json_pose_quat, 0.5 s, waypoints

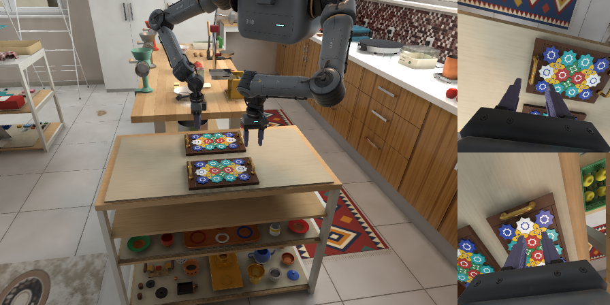R 175 -294 117, 0 0 -100, -82 -57 0, 32. L 232 59 159, 0 1 -100, 71 -71 0, 50. Base. Camera 1217 621 785, -70 -49 -51, -58 81 2
{"right": {"position": [0.175, -0.294, 0.117], "rotation": [0.002, -0.887, 0.461, 0.001], "gripper": 0.032}, "left": {"position": [0.232, 0.059, 0.159], "rotation": [0.002, -0.924, -0.383, -0.002], "gripper": 0.050}, "base": [0.000, 0.000, 0.000]}

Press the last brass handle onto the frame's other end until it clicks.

{"left": {"position": [0.232, 0.059, 0.162], "rotation": [0.004, -0.924, -0.383, -0.001]}}
